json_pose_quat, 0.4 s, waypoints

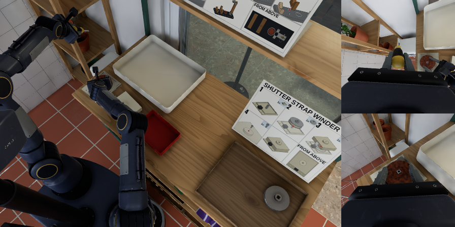R 539 400 72, 53 59 -61, 74 -67 0, 60. L 561 462 366, 63 33 -71, -16 -83 -53, 28. Base. Camera 72 -339 1157, 40 25 -88, 53 -85 0
{"right": {"position": [0.539, 0.400, 0.072], "rotation": [0.182, -0.819, -0.363, -0.405], "gripper": 0.060}, "left": {"position": [0.561, 0.462, 0.366], "rotation": [0.235, -0.909, 0.167, -0.301], "gripper": 0.028}, "base": [0.000, 0.000, 0.000]}

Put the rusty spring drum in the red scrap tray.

{"right": {"position": [0.544, 0.405, 0.046], "rotation": [0.181, -0.818, -0.361, -0.409]}, "left": {"position": [0.560, 0.461, 0.367], "rotation": [0.234, -0.911, 0.166, -0.297], "gripper": 0.000}, "base": [0.000, 0.000, -0.001]}
